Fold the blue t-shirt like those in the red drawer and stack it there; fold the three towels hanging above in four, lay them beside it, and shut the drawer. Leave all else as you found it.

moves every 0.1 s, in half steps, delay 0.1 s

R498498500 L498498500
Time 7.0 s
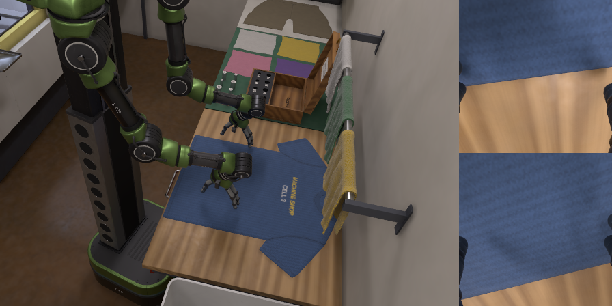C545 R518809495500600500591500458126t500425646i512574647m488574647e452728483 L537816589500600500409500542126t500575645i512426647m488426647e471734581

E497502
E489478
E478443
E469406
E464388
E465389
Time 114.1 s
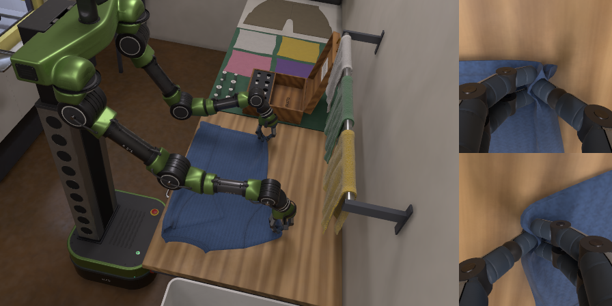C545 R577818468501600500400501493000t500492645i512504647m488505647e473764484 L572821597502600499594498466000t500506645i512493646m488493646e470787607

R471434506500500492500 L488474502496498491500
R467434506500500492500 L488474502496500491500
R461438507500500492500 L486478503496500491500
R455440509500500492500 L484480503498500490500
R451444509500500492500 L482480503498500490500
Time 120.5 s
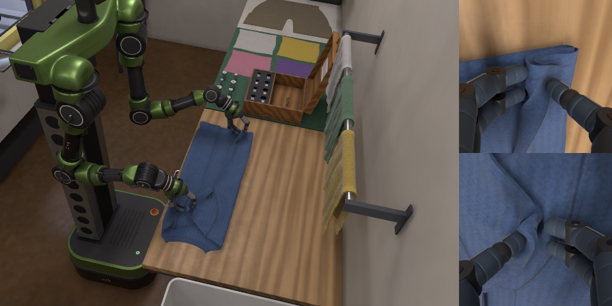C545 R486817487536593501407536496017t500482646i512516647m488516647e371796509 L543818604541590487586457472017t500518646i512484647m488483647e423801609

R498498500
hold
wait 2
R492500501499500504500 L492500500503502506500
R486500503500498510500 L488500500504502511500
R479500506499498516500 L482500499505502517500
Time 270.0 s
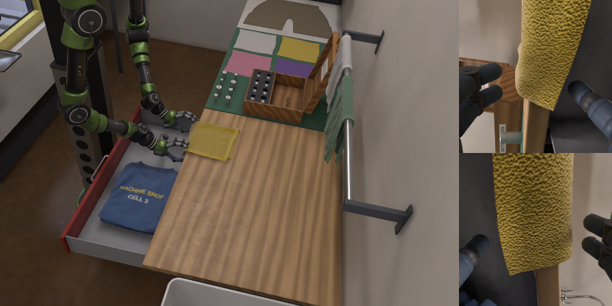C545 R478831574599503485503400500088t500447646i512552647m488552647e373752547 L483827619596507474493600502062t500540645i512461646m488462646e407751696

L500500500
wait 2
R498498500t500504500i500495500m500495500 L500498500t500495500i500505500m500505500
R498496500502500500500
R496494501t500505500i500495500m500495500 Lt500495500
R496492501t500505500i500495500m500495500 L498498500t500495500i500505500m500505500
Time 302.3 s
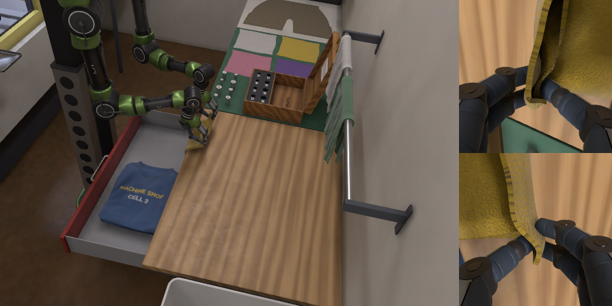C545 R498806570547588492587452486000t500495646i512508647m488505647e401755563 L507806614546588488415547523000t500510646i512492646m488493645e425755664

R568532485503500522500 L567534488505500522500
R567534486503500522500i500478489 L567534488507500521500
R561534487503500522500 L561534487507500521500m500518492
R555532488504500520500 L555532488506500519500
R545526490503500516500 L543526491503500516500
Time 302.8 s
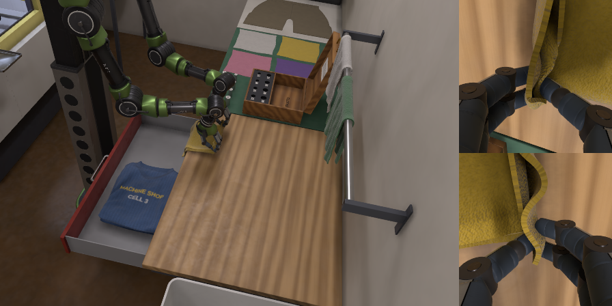C545 R511813567533594494593466485000t500495646i512508647m488505647e424750564 L520813611533594491409534525000t500510647i512493646m488493645e445750654

R533520493502500512500 L533520493502500512500
R518512496 L520512496502500508500
hold
hold
hold
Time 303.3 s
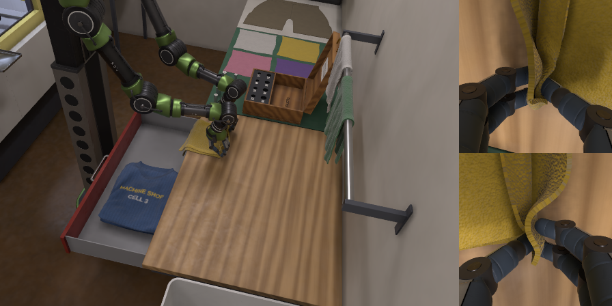C545 R519818566524597496596476485000t500495646i512508647m488505647e437745563 L528818609523597494406524526000t500510647i512493646m488493645e456744649

hold
hold
hold
hold
hold
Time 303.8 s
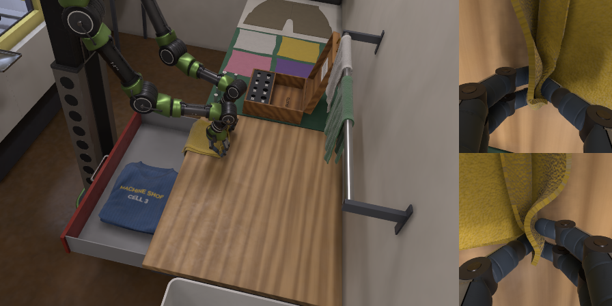C545 R519818566524597496596476485000t500495646i512508647m488505647e437745563 L528818609523597494406524526000t500510647i512493646m488493645e457744649

hold
hold
hold
hold
hold
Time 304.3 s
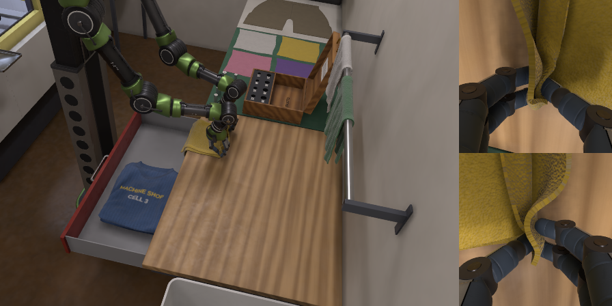C545 R519818566524597496596476485000t500495646i512508647m488505647e437745563 L528818609523597494406524526000t500510647i512493646m488493645e457744649

hold
hold
hold
hold
R500498500t500525484i500480490m500482490
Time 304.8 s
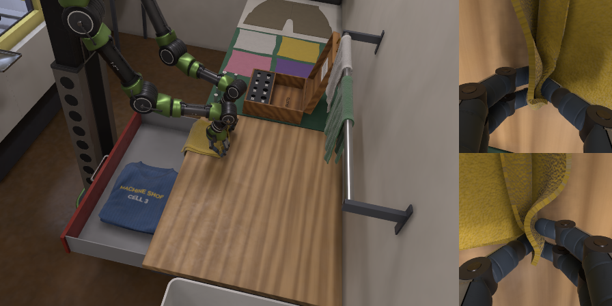C545 R519818566524597496596476485000t500495646i512508647m488505647e437745563 L528818609523597494406524526000t500510647i512493646m488493645e457744649

Rt500510492i500493495m500495495
R500496500t500487499i500511499m500513499
R500496500502500500500t500480500i500519500m500515500
R500494502505498497500t500474501i500521501m500524501
R500494502507496496500t500483501i500514501m500517501
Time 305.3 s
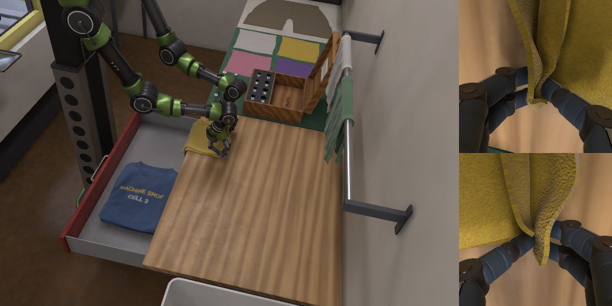C545 R519818566524597496596476485010t500487645i512515646m488513646e437745563 L528818609523597494406524526000t500510647i512493646m488493645e457744649

R501494504509494496500t500492500i500506500m500509500
R501494504511492496500t500499500i500501500
R501494506511492496500
R501494506511492496500
R502494508509492496500
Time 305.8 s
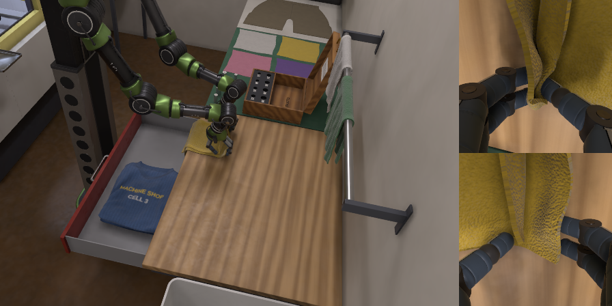C545 R520817566527596504596474487040t500471646i512528647m488528646e436745562 L528818609523597494406524526000t500510647i512493646m488493645e457744649

R500496508509494496500
R500496508509494496500
R498498509507494496500
R498498511507494496500
R496498511507494496500
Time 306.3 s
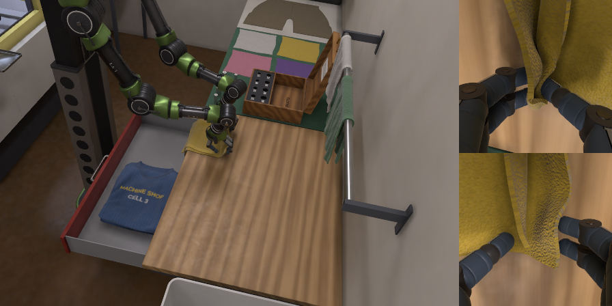C545 R520816568529595511595472490040t500471646i512528647m488528646e435746562 L528818609523597494406524526000t500510647i512493646m488493645e457744649

R498498509505496497500
hold
hold
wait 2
R498502500
R498506500
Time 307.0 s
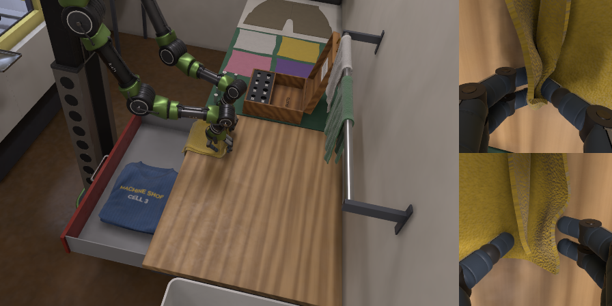C545 R520816570530594515595471492040t500471646i512528647m488528646e434746561 L528818609523597494406524526000t500510647i512493646m488493645e457744649

R498510500
R498510500
hold
hold
R498502500
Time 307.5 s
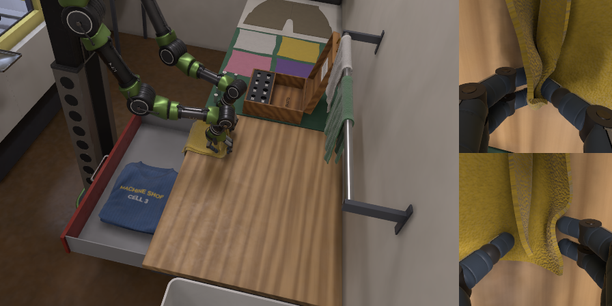C545 R520818570530594515595471492040t500471646i512528647m488528646e435746561 L528818609523597494406524526000t500510647i512493646m488493645e457744649

hold
Rt500499500
R498500500
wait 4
R500500500
R502500500
R506498499t500498501
R510500498
R513500495
R515500495
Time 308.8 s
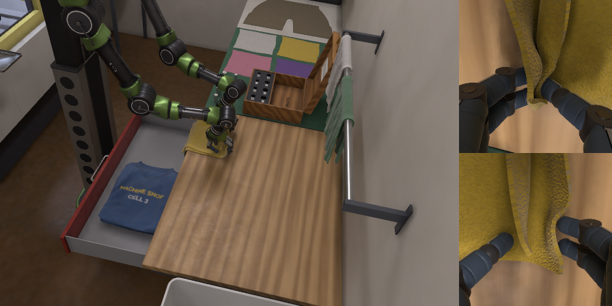C545 R521818569530594515595471492041t500470646i512528647m488528646e436745561 L528818609523597494406524526000t500510647i512493646m488493645e457744649

R515500495
R515500495t500501500
R517500494
R518500496
R518500496
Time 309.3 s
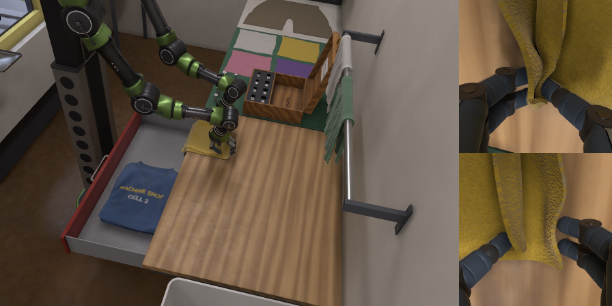C545 R524818568530594516595471492041t500470646i512528647m488528646e439743561 L528818609523597494406524526000t500510647i512493646m488493645e457744649

R516498497
R513498495t500501499
R511500496
R509500496
R508498498
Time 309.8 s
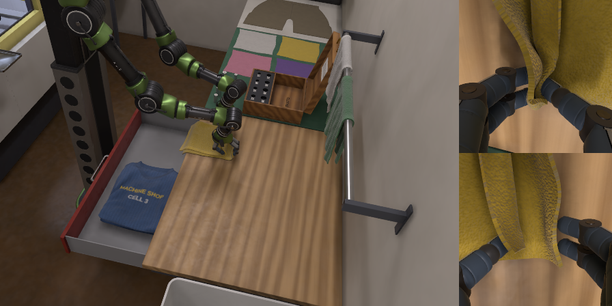C545 R528818567530594515595471492040t500471645i512528647m488528646e443741560 L528818609523597494406524526000t500510647i512493646m488493645e457744649

R506498499
hold
Rt500500501
hold
hold
hold
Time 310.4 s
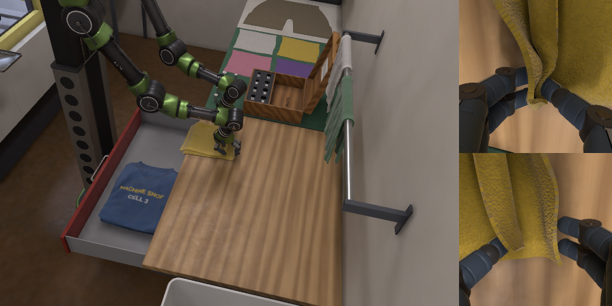C545 R529818567530594515595471492040t500471646i512528647m488528646e445740560 L528818609523597494406524526000t500510647i512493646m488493645e457744649

R496498501501500496500
R497498503500500490500
R495496503501502484500t500501500
R495494503500502480500
R492492502501502475500
R492492502500502473500
